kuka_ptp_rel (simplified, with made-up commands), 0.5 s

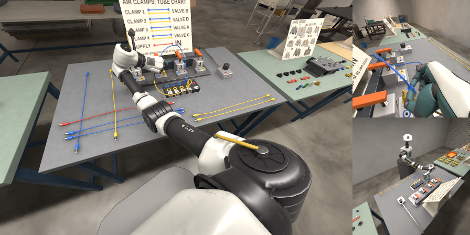R joints 63 -3 45 -64 -103 136, 643 -368 122, 43 -56 -70, -71 -69 12, 2, tips 18 34 106, 18 58 108, 6 45 63, -10 43 56, -22 42 51. Torso joints 266. Base. Camera 103 -48 503, 43 -38 -82, -59 -80 6

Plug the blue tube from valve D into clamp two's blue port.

PTP_REL {A1 -0.91, A2 -0.32, A3 -8.18, A4 -1.66, A5 8.59, A6 17.84}
GRIP(0.0)
SET_thumb({thumb_x 0.0, thumb_y 2.0, thumb_z -1.4})
SET_index({index_x -0.3, index_y -1.3, index_z 0.0})
